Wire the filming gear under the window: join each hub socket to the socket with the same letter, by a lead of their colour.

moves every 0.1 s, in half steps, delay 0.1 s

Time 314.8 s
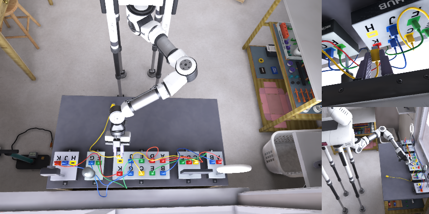C567 R480773298502576435600498501019e553701381

R499536492
R500524498
R500514500
hold
hold
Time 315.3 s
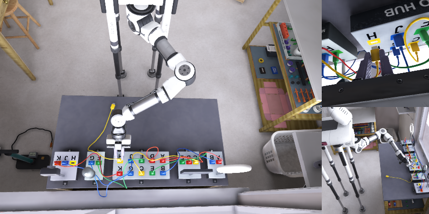C567 R480779297502575434600500502019e552706381

hold
R500504500500498502500
R502510500502498504500
R502514500
R500512500
R498514500
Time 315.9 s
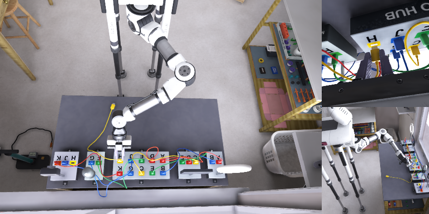C567 R481781297501576435600502503019e553708381

R500518500
R500522502
R500528502
R500536502e495512493
R500542502
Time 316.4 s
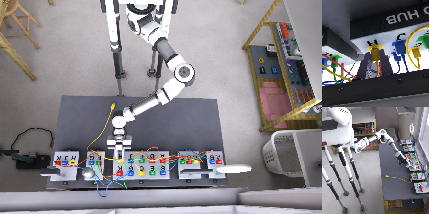C567 R481783297501574433600502503019e553710381

R500540500
R500530502
R500518500
R500504500
R500498500
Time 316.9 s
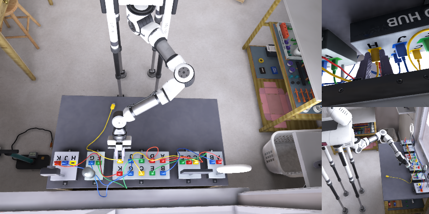C567 R481784297501575434600501503019e553710381

R500494500
hold
hold
R500500500
hold
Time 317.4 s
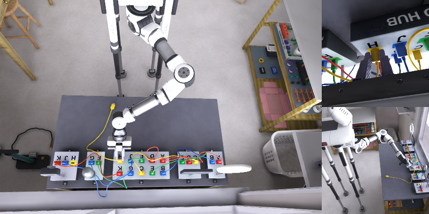C567 R481784297501576435600501503019e552710381

hold
hold
R500500500500500500510
R500500500500500500507
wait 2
R500496502
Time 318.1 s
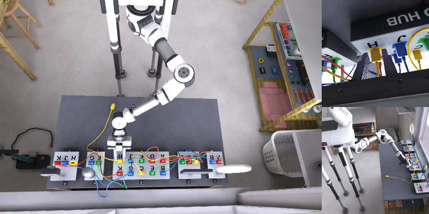C567 R481784297501576435600502503029e552710381

R501488508
R500474516
R497454527
R495440537502500500500e514458512
R492432549508500499500e507442511
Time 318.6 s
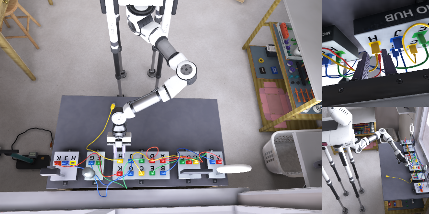C567 R480775303501576435600502503026e555704383

R485436560518502498500e505440511
R480452569532504496500e495446505
R478472577544504494510e483456496
R474488582554506495500e474472487
R472500584560508494500
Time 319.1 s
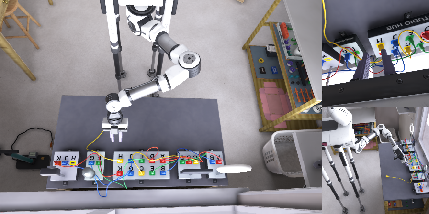C567 R475764322502592462600497500027e553691384

R470510582562508494500
R470518582562508494500
R472524582562508492500e453526466
R472526580562508492500e451534466
R474530578562508492500e449546466
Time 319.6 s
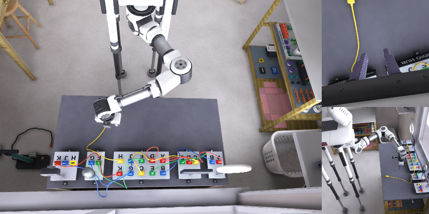C567 R468768344508598516599494489036e543697376

R475534574562508494500e448554468
R477538569560508494500
R480542565560508492500
R483548557560508492500e437568478
R486550546556506493500e431550480
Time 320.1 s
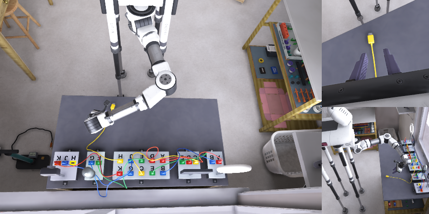C567 R462779362516574565598497479036e528714368

R490548534548506494500e438544488
R495542523534504496500e451538492
R497532510520502497500e467522496
R500518502508502499500e479504497
hold
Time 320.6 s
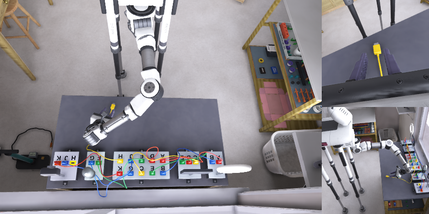C567 R460789367521553582597500475036e516721366

hold
hold
R503504508500500500496
R506508519
R510516531
